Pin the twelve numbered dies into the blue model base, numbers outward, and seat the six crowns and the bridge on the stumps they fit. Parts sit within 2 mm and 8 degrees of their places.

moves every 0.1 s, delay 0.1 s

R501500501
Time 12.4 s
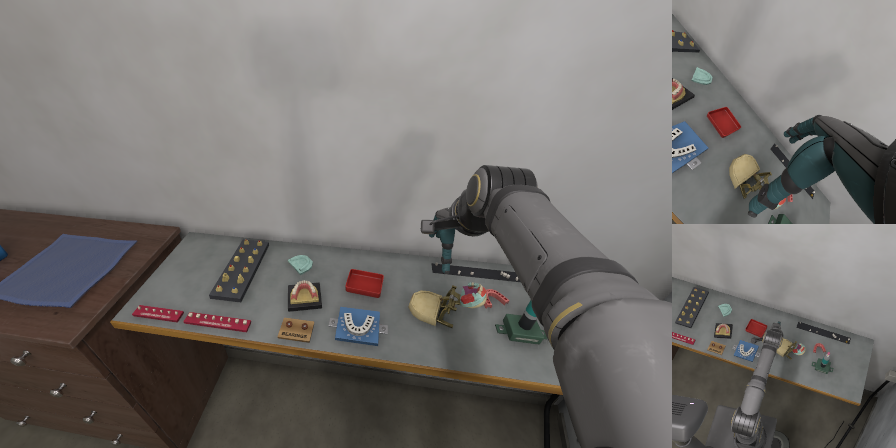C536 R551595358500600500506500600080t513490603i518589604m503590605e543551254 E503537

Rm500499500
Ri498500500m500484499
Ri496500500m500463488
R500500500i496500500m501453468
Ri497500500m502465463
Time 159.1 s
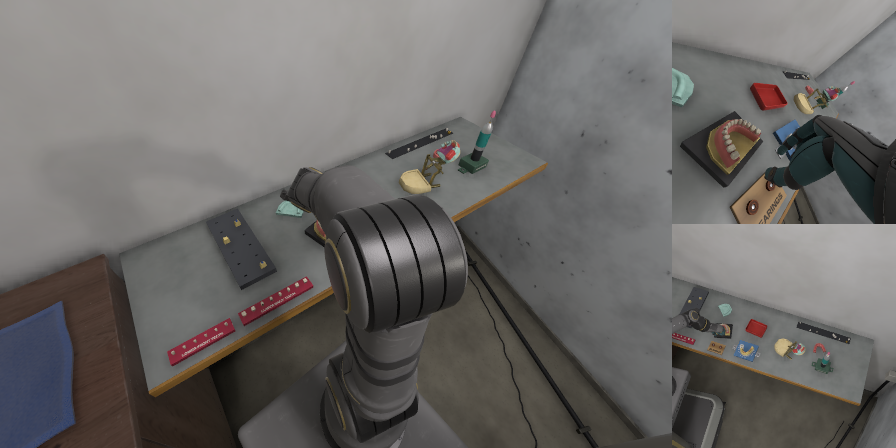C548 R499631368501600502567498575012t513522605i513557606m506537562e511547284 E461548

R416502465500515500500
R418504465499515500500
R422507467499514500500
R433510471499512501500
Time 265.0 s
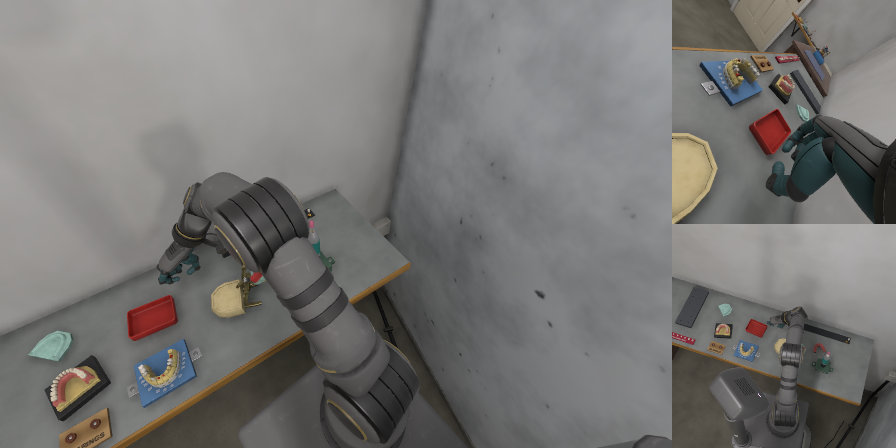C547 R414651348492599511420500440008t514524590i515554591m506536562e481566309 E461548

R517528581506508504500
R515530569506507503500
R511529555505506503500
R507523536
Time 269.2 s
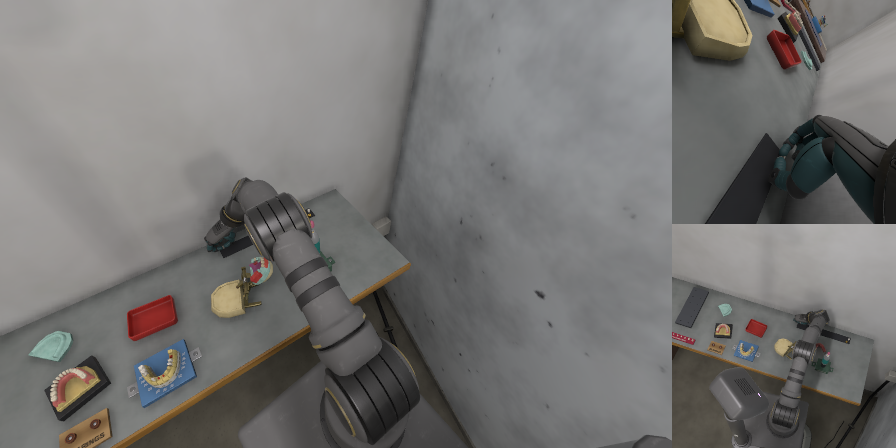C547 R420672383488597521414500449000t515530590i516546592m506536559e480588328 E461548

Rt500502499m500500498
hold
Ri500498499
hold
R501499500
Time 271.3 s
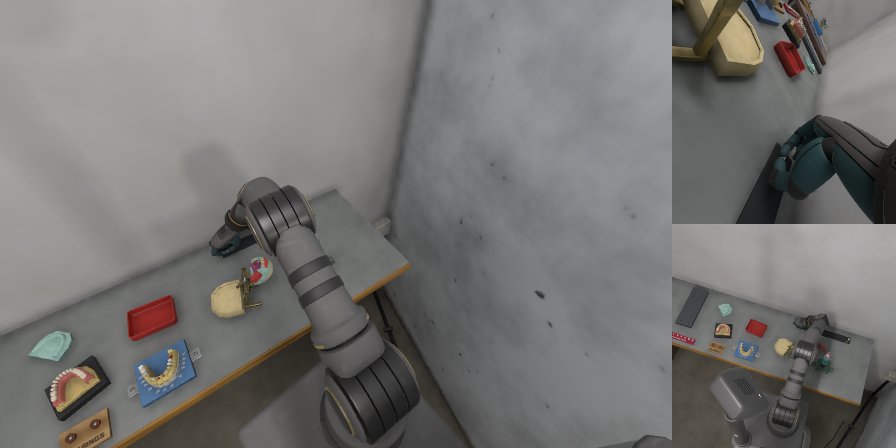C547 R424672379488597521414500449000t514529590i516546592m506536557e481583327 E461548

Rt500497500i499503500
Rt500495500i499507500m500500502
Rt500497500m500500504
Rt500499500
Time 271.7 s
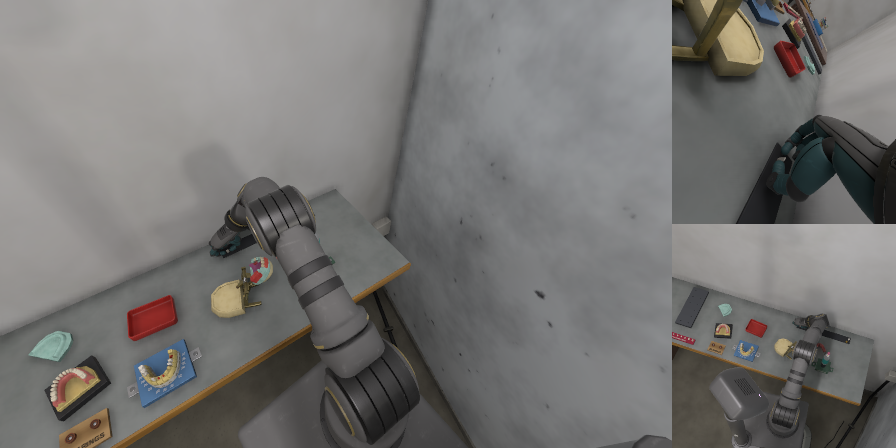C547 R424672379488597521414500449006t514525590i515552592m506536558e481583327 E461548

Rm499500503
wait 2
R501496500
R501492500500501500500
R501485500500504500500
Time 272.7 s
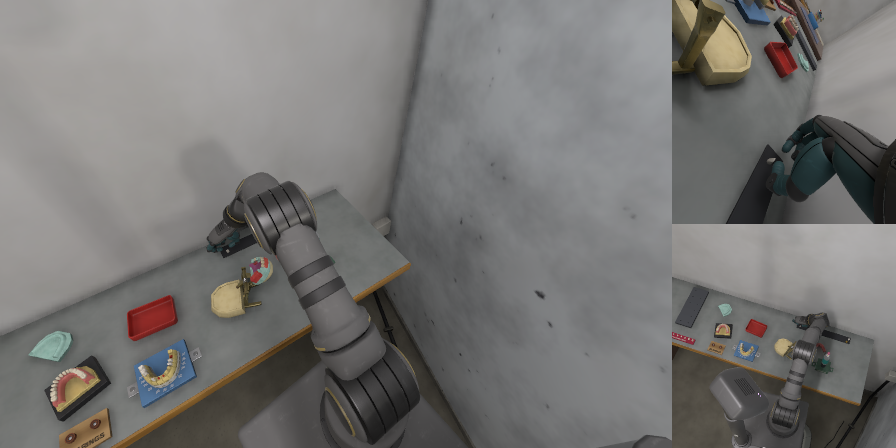C547 R425666379490597521410500457008t514525590i515554592m505536562e482579324 E461548

R502473502493549499500
R503477502493554500500
R503480502493556501500
R502482502493557502500
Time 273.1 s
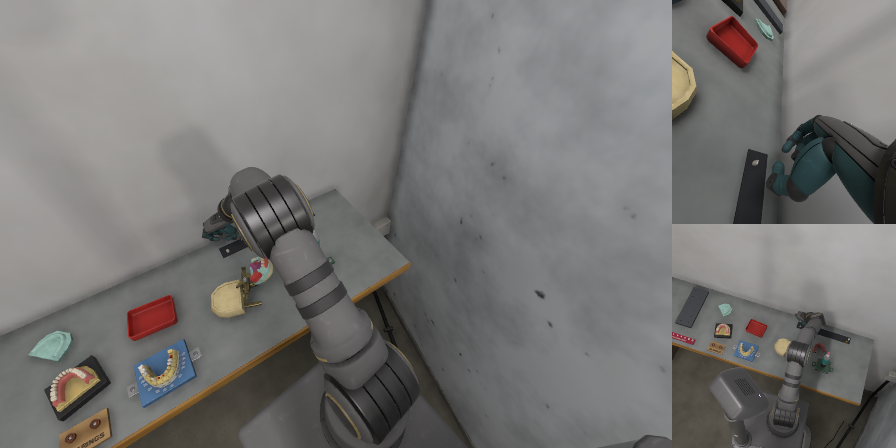C547 R426657379502599515400500509008t514525590i515554592m505536562e482568313 E461548

R502483502493557503500
R502485502493557504500e471497456
R502487502494556505500e462507453
R502492502496552506500
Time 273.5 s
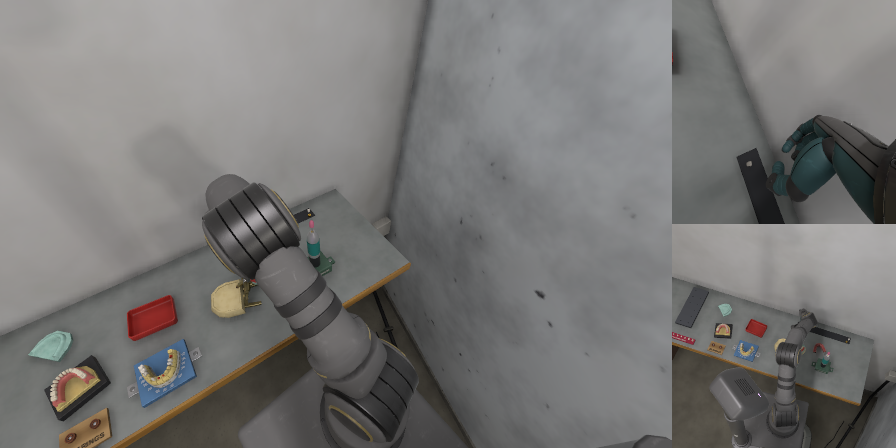C547 R427653379505600505423501564008t514525590i515554592m505536562e475566301 E461548

R501499502498546505500
R501511502499536504500
R501523501500525503500
R500533501500515502500
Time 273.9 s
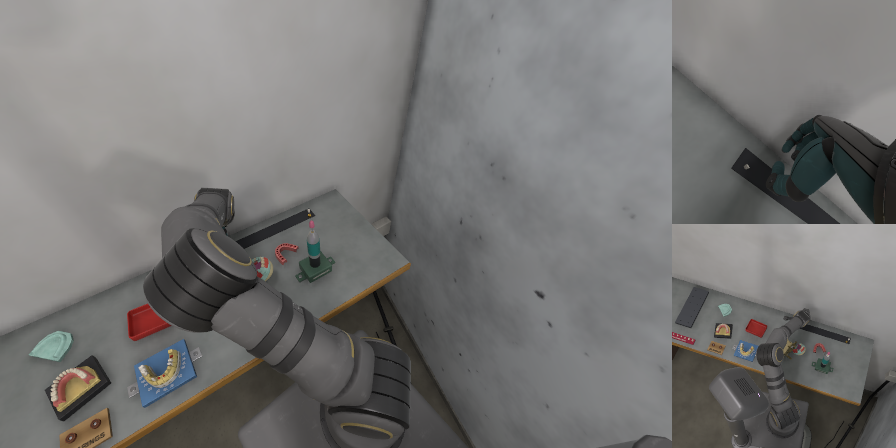C547 R427652380502600500457501590008t514525590i515554592m505536562e466571292 E461548

R501537500
R500533500
R501525500
R501515500
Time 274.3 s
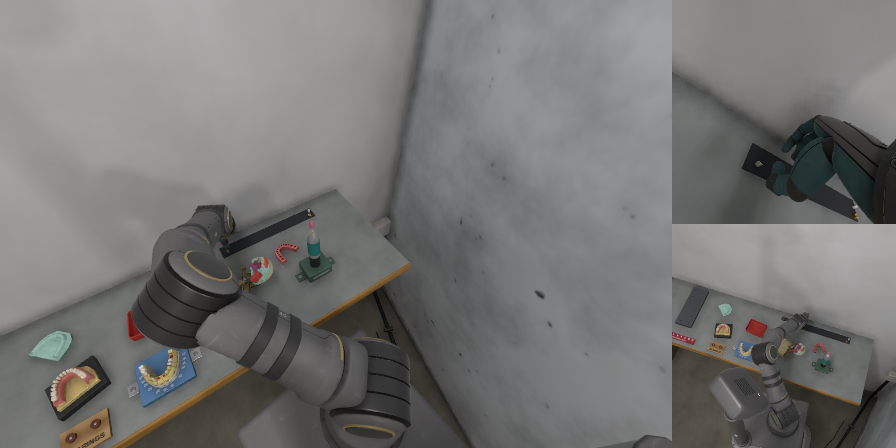C547 R427664380500600500469500595008t514525590i515554592m505536562e461578292 E461548

hold
hold
hold
hold
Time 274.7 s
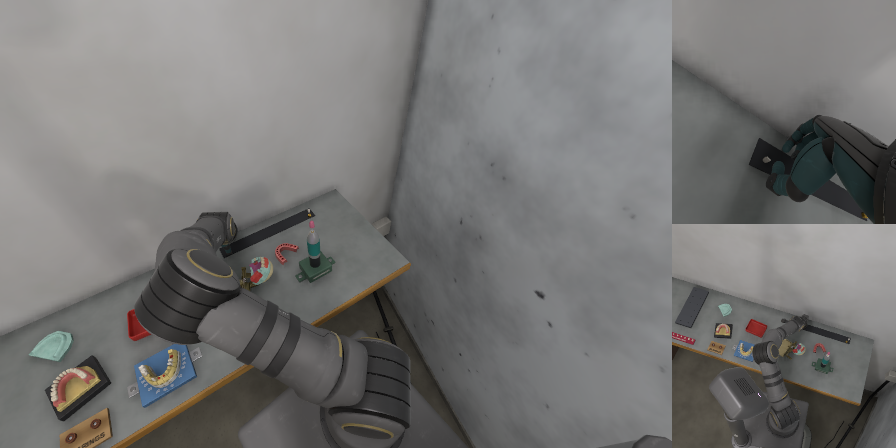C547 R427666380500600500469500595008t514525590i515554592m505536562e461578293 E461548

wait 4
R499502501
R497506501500501500500
R496511501500502500500
R495515500
R496515500500502500500
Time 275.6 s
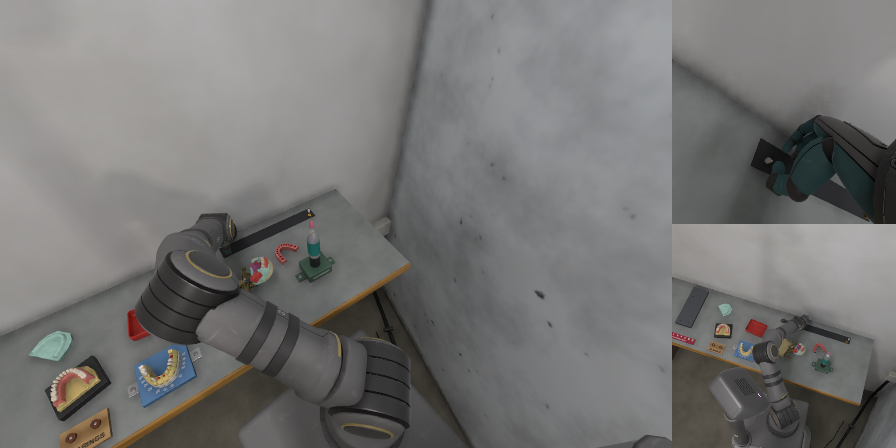C547 R426668380500600500470500595008t514525590i515554592m505536562e460579293 E461548

R498513500
hold
R501505500
hold
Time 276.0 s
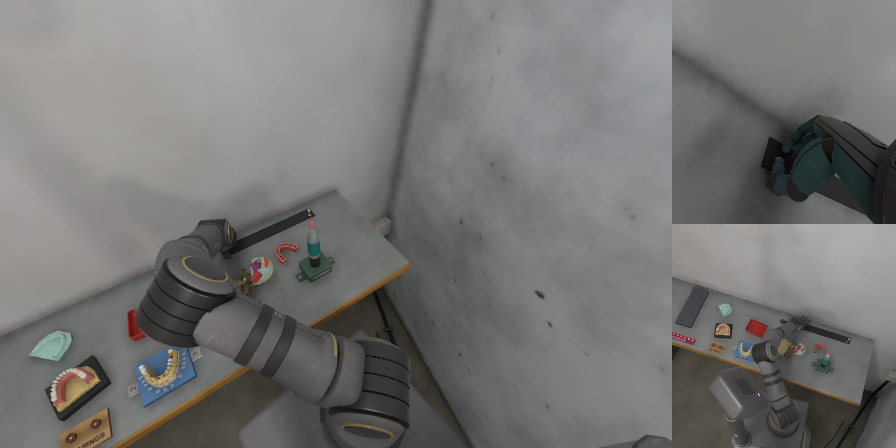C547 R425672380500600500471500596008t514525590i515554592m505536562e458582294 E461548

hold
hold
hold
hold
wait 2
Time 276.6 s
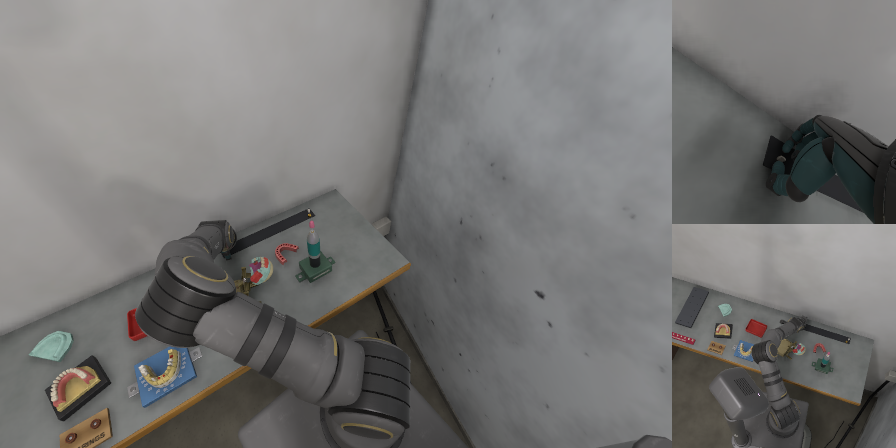C547 R425672380500600500471500596008t514525590i515554592m505536562e458583294 E461548

Rt500505500i500495500
hold
Ri500495500
Ri500495500
Ri501495500
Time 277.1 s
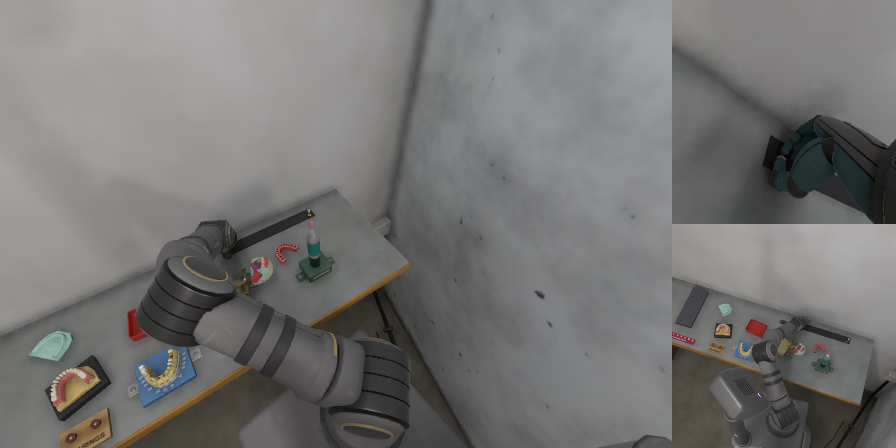C547 R425672380500600500471500596001t514529590i515549592m505536562e458583294 E461548

Rt500502500i501495500
Rt500503500i501495499
Rt500504500i500498499
Rt500501499i500498499
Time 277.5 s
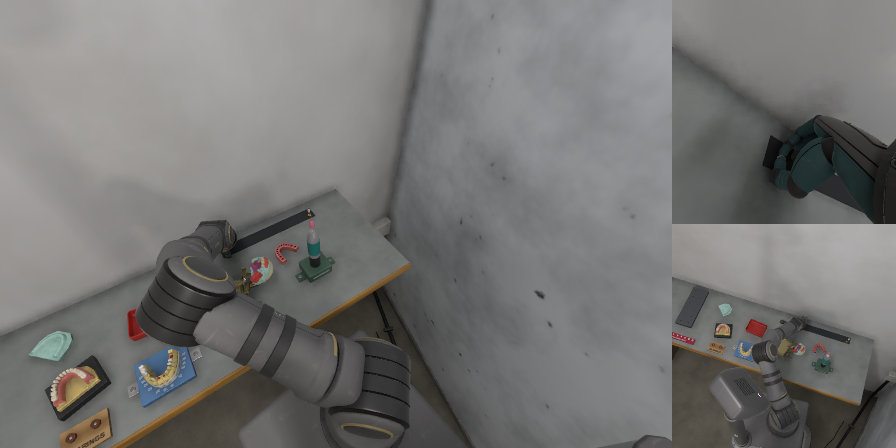C547 R425672380500600500471500596000t514531591i516545592m505536562e458583294 E461548

Rt501501498i501497498m500500498
R500500501m500500497
Rt501503499i501496499
Ri500497499m500500497
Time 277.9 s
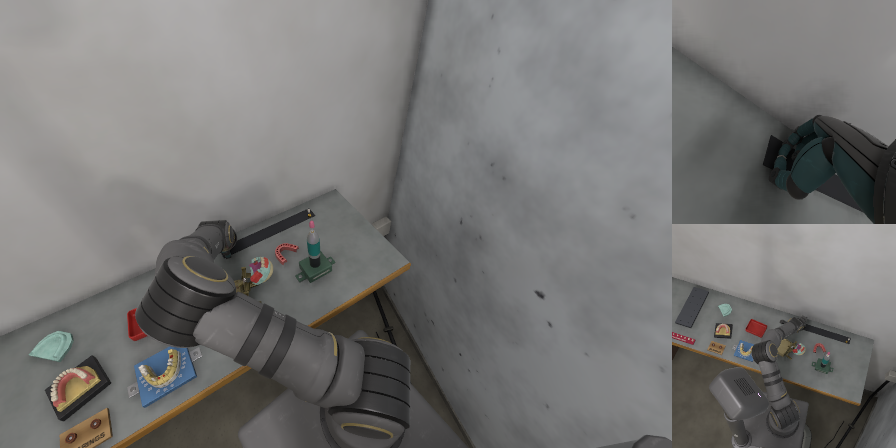C547 R425672379500600500471500596000t515530590i517545591m505536560e458583294 E461548

hold
Rm500500498
hold
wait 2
Re506494507
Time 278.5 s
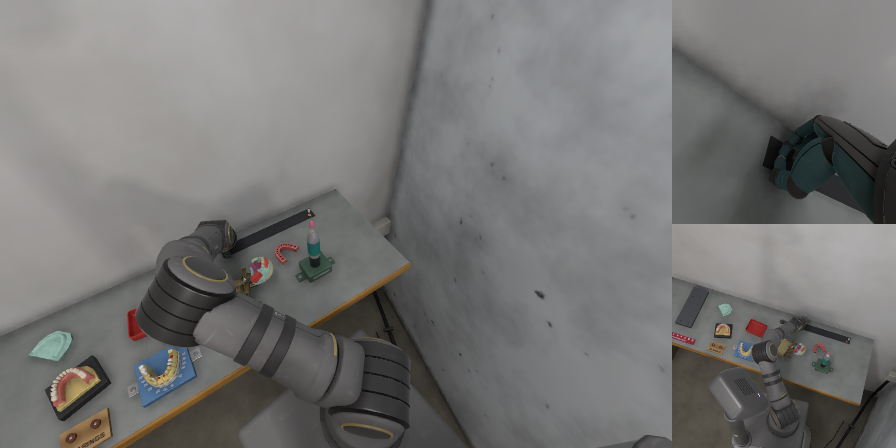C547 R425672380500600500471500596000t515531590i516545592m505536557e458583294 E461548

Rm500501499e510490511
Re513487515
Re512488514
Re511490513
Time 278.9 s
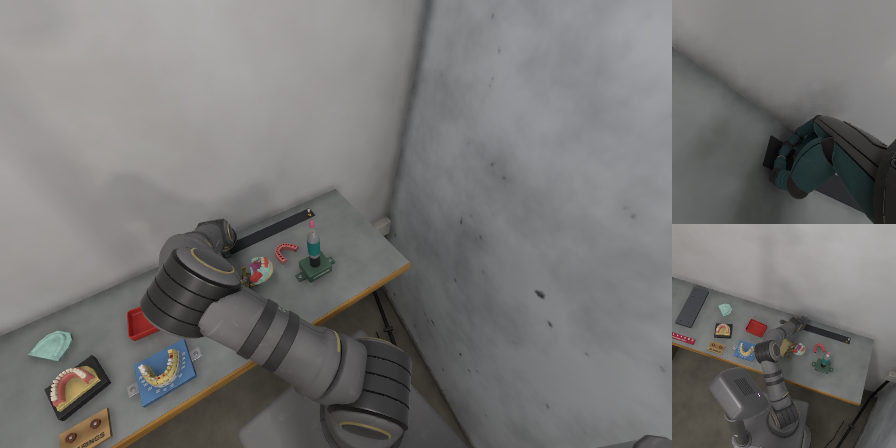C547 R425672380500600500471500596000t515531590i516545592m505537556e460580296 E461548

Re511491512
R500499500
R500496500
R500493500
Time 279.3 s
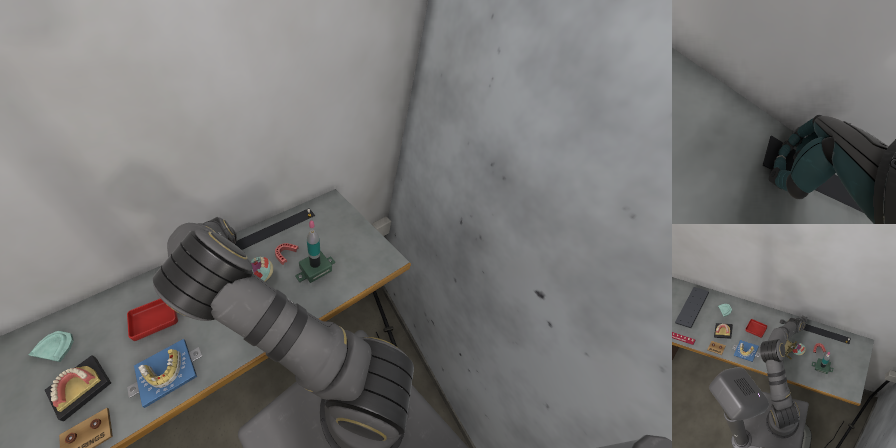C547 R425672380500600500472500596000t515531590i516545592m505537556e463578300 E461548

R500486497
R500480491500499500500
R498476478500497500500
R496475464500494500500
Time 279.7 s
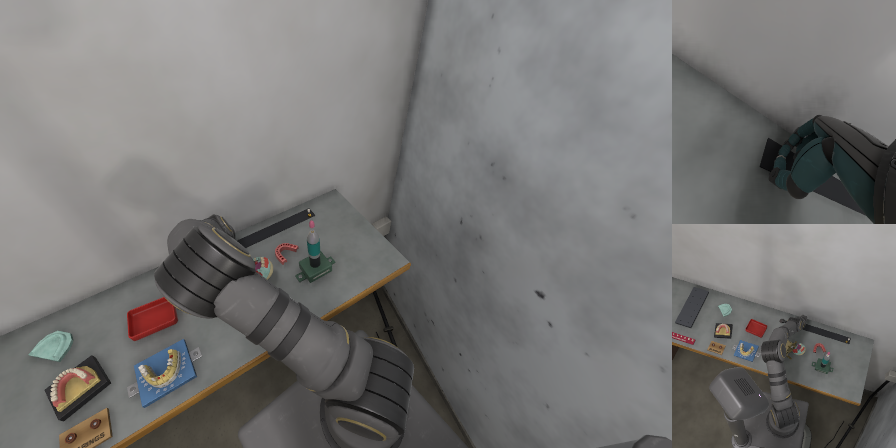C547 R425669379500600500471500596000t515531590i516545592m505537556e465575299 E461548

R494477445500492500500
R493479432500490500500
R492482422499489500500
R491485417499488500500
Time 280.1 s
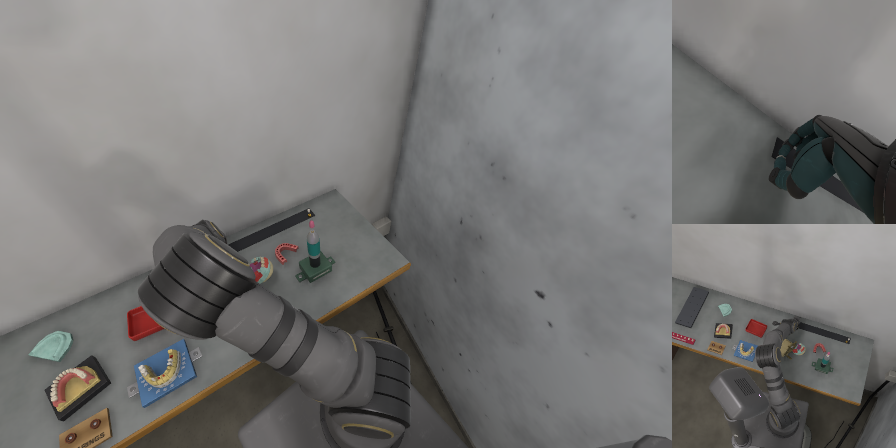C547 R423662365500600501465499594000t515531590i516545592m505537556e468567288 E461548

R491487415499488500500
R491489414499488500500
R491490414500488500500
R491492414500487499500
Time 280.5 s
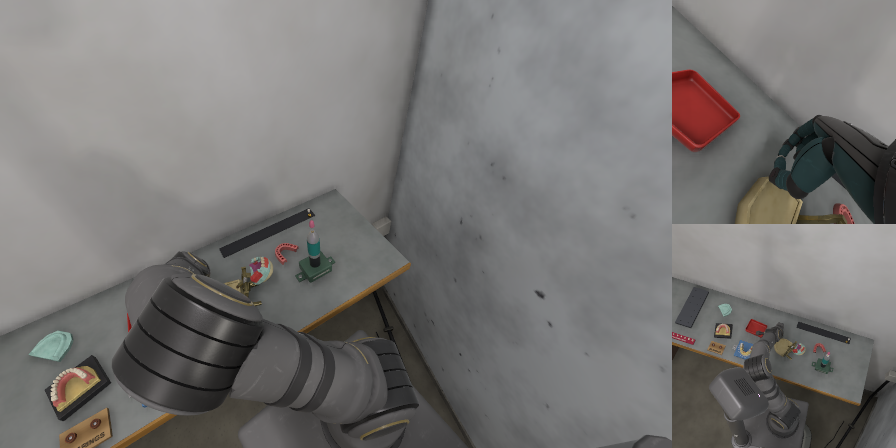C547 R421657340499600500453500588000t515531590i516545592m505537556e475561272 E461548

R490494414500487499500
R490496417499488499500
R492501426499489500500e524502464
R493506438499491500500e517504472
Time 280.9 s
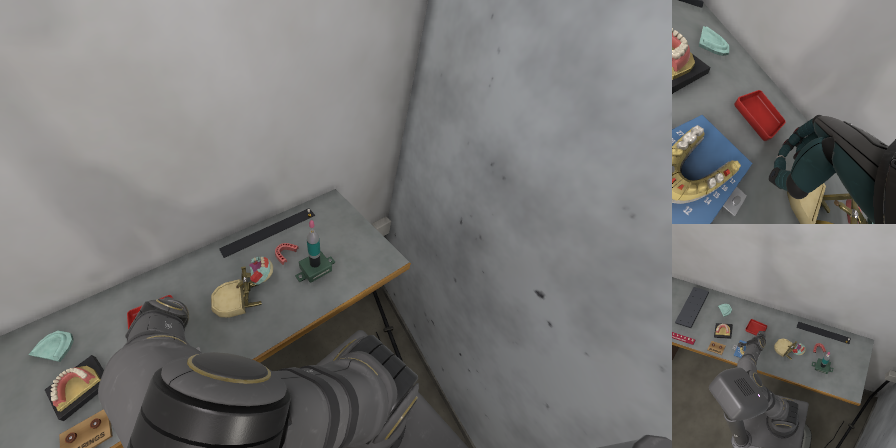C547 R418655314500600500442500581000t515531590i516545592m505537556e483560256 E461548

R496512456e508506481
R497516472500496500500
R499515486
R500513495
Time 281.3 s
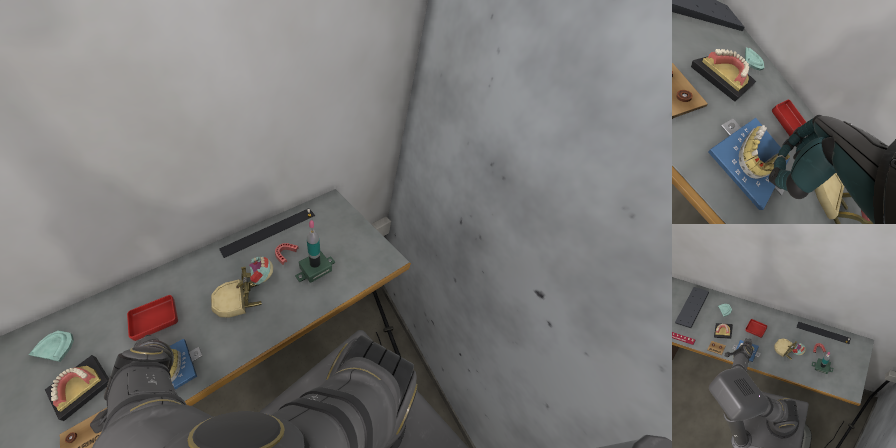C547 R415658300500600500437500578000t515531590i516545592m505537556e485561250 E461548

hold
hold
R500501501
hold
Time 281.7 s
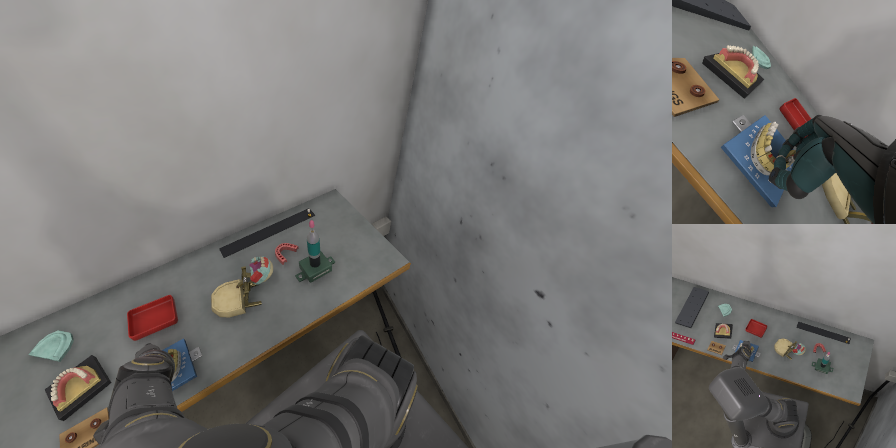C547 R416661296500600500435500576000t515531590i516545592m505537556e486563247 E461548

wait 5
R500501501
R500502501
R500503501
R500503501
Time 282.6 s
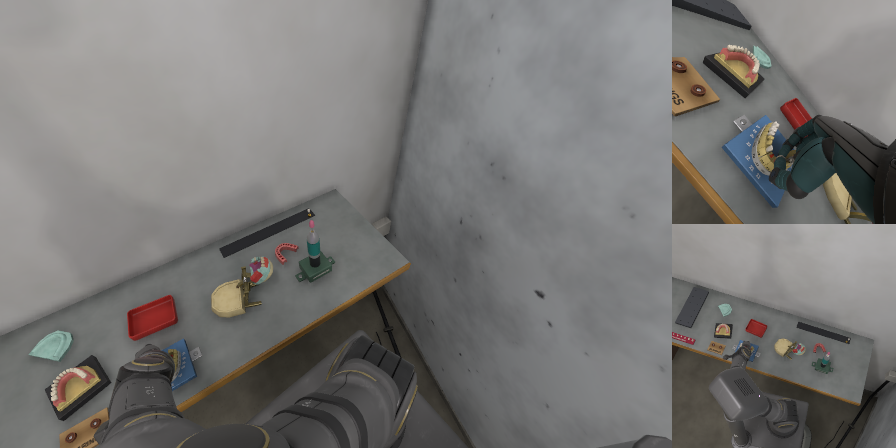C547 R415661299500600500436500577000t515531590i516545592m505537556e484563249 E461548

hold
hold
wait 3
R501501501
R501502501
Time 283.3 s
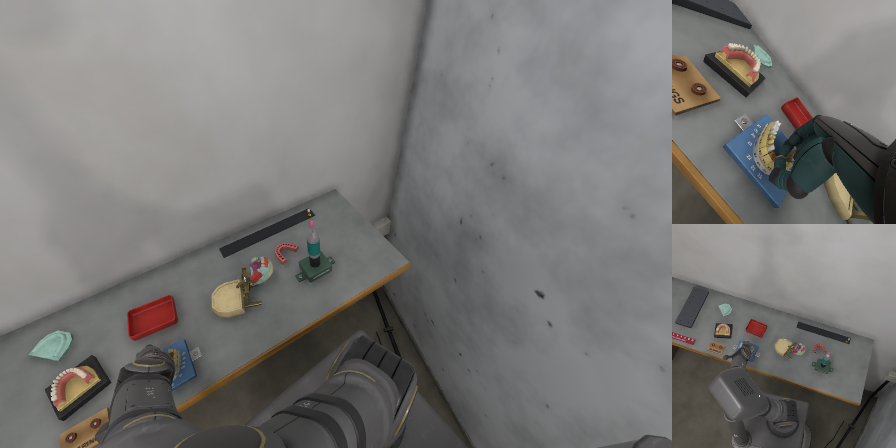C547 R415662299500600500436500577000t515531590i516545592m505537556e483563249 E461548

hold
R500502501
hold
hold
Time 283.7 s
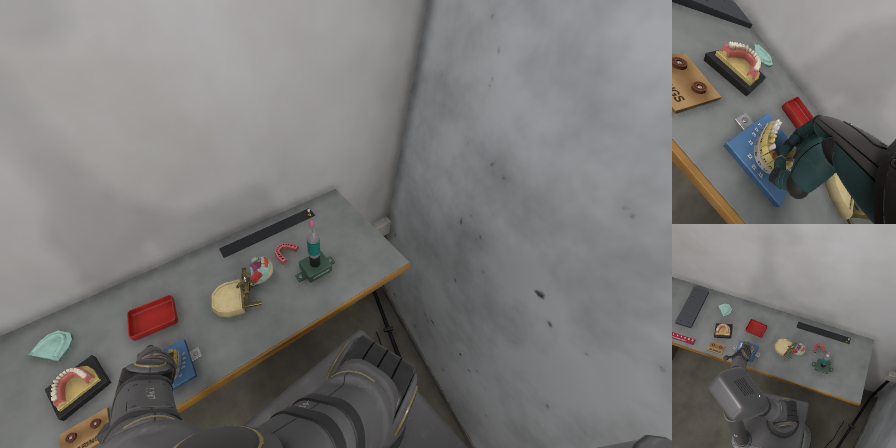C547 R415663299500600500436500577000t515531590i516545592m505537556e483563249 E461548

hold
hold
Rt500503499i500498499
Rt500501500i500499500
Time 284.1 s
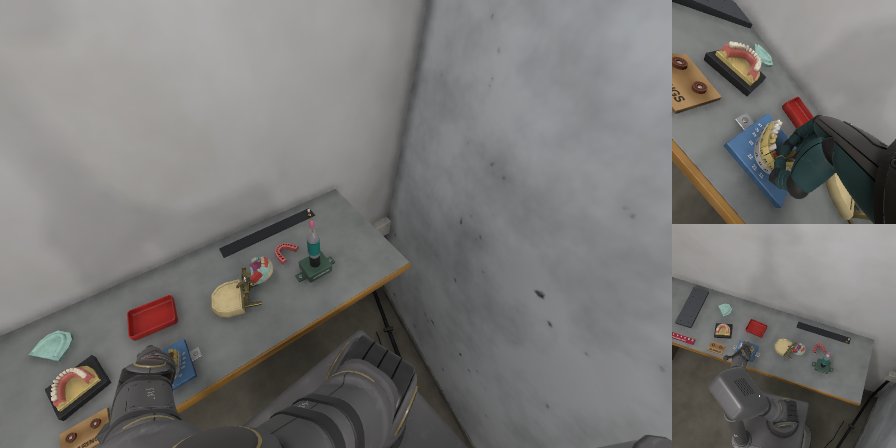C547 R415663299500600500436500577000t515531590i516545592m505537556e482563249 E461548

Rt500499500i500501500
Rt500498500
Rt500498500i500502500
Rt500497500i500503500
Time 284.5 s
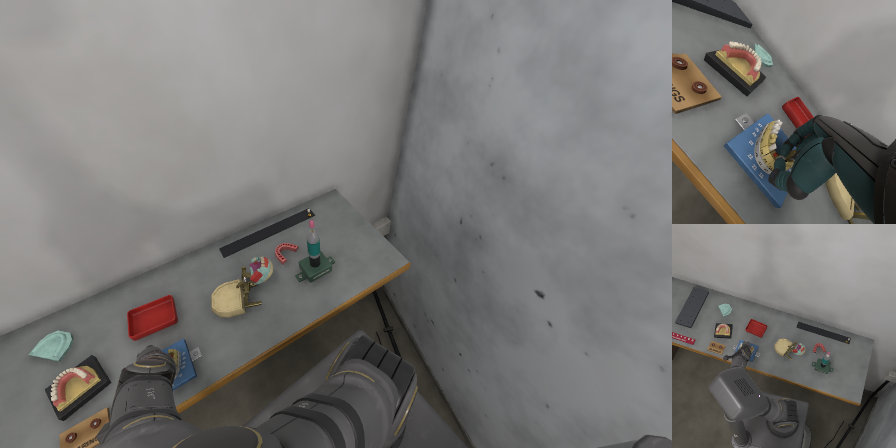C547 R415663299500600500436500577000t514529591i516546592m505537556e482563249 E461548

Rt500494500i499507499m500500501
Rt500496500i499507500m500499504
Ri499505500m500500505
Rm500500504
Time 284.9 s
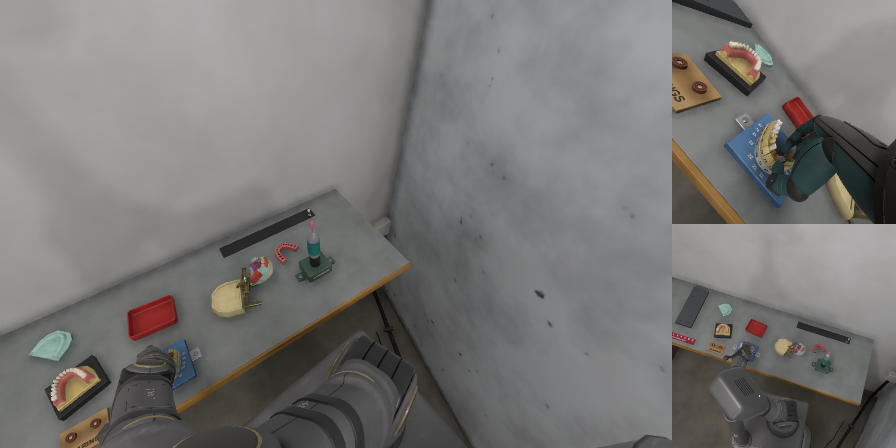C547 R415663299500600500436500577008t514524591i515553592m505537559e482563249 E461548

Rm500500503
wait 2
R501497501
R501493502
R501486506
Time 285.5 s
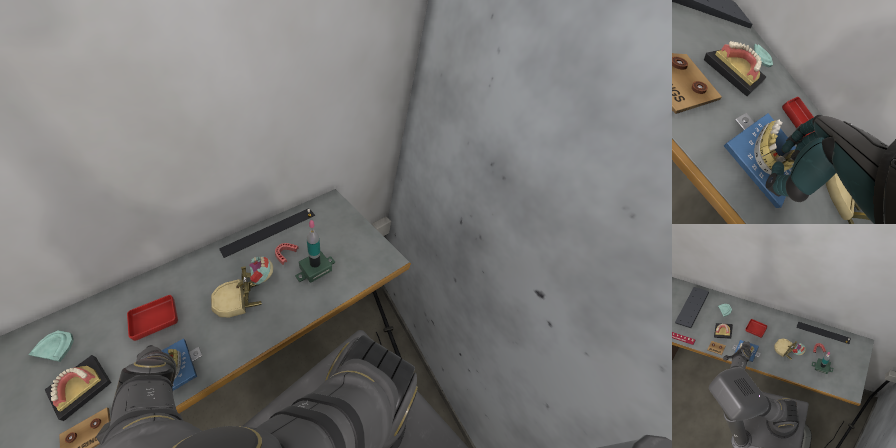C547 R415663299500600500436500577008t514524591i515554592m505536562e483563249 E461548

R500479512500499500500
R501473525500497499500
R501468540500496499500
R503466557501494499500
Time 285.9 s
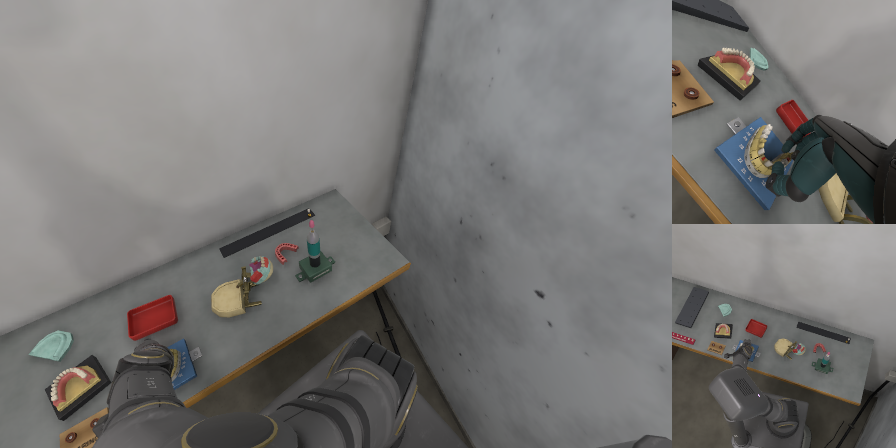C547 R415658301500600500435500576008t514524591i515554592m505536562e485560252 E461548

R504466569501492499500
R508469577502490498500
R510471581502489498500
R514475580503488498500
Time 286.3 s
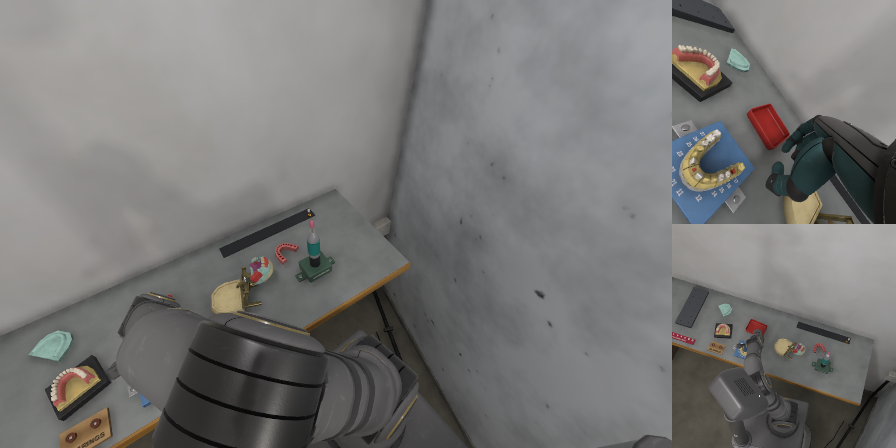C547 R416648319502600501430501571008t514524591i515554592m505536562e487553268 E461548

R516477578503487498500
R521481577504485498500
R524485576504484498500
R529490577504482498500
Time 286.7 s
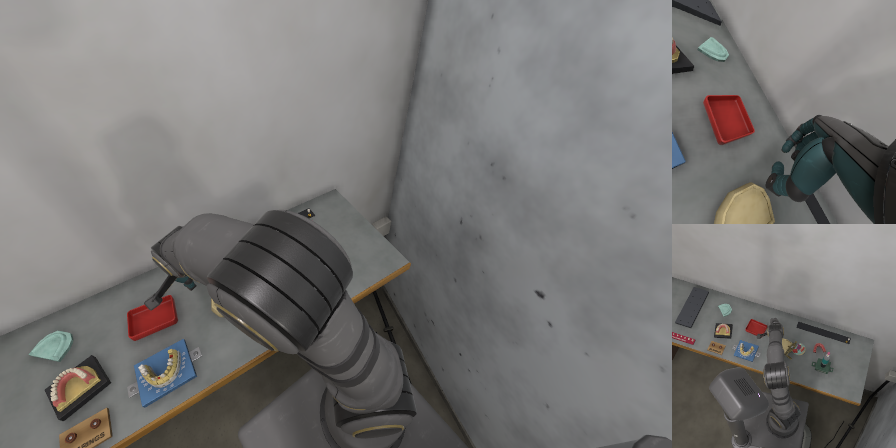C547 R421642339504600504420501560008t514524591i515554592m505536562e492551283 E461548

R534494577505479498500e505508543
R539499577505477498500
R544504576506475499500
R548509574507474499500
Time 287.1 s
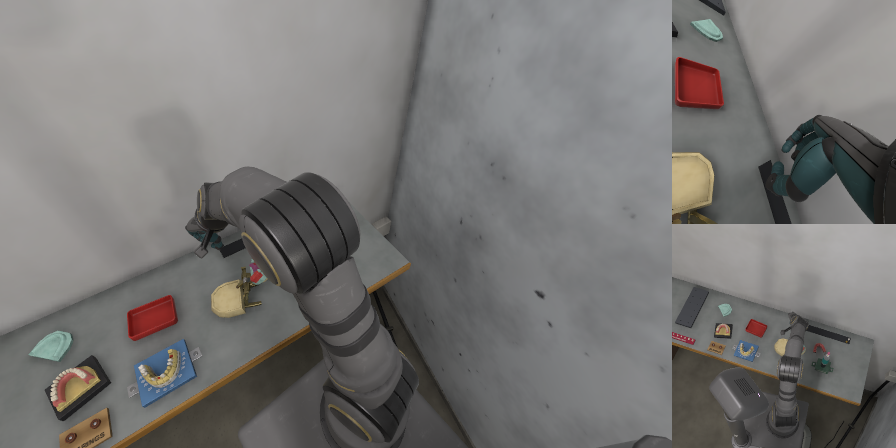C547 R430639362506599509410501543008t514524591i515554592m505536562e494553296 E461548

R552514571508472499500
R555519567508471499500
R558524563508470500500
R560528559508470500500
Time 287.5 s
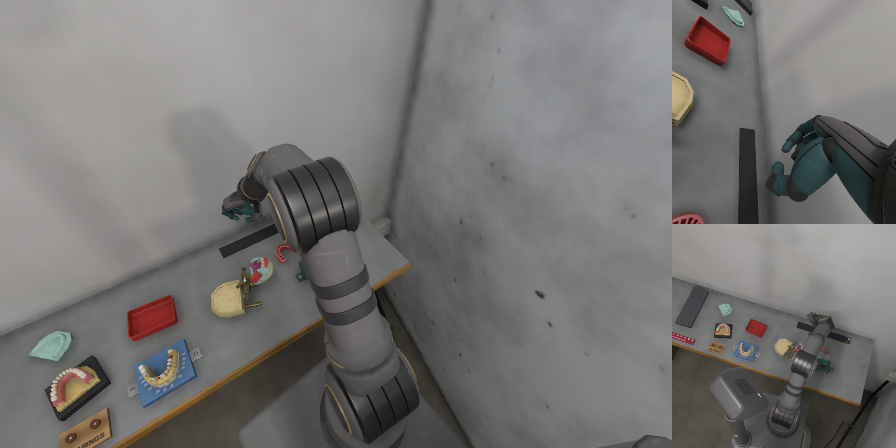C547 R444643384504598517401501516008t514524591i515554592m505536562e497559312 E461548

R562531556509470501500
R563534551509470501500
R562536547509470502500
R557537540507473502500
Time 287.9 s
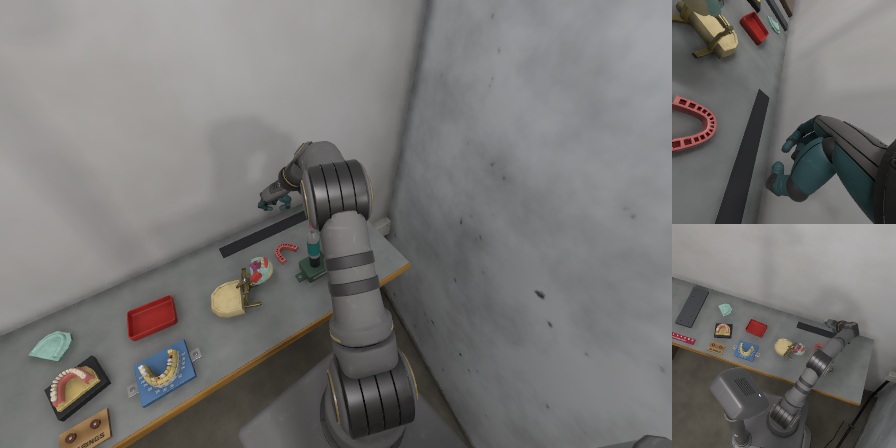C547 R462652402496597525401500485008t514524591i515554592m505536562e503572328 E461548

R548535532506477502500
R536529523504484502500
R522521514503490501500
R511513507
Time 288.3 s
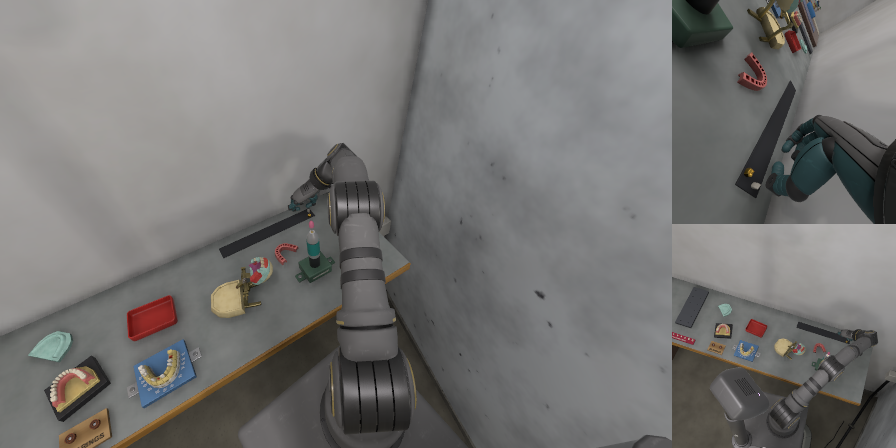C547 R477662413487595529409500459008t514524591i515554592m505536562e510591340 E461548

hold
hold
hold
hold
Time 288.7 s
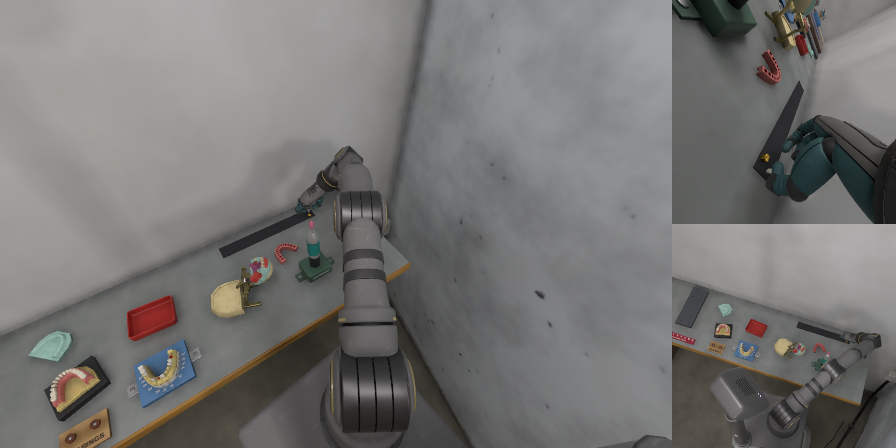C547 R480666415485594530410500455008t514524591i515554592m505536562e512596341 E461548

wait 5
R500499500500494500500
R501500501500488500500
R501500501500483500500
R501500501501481500500
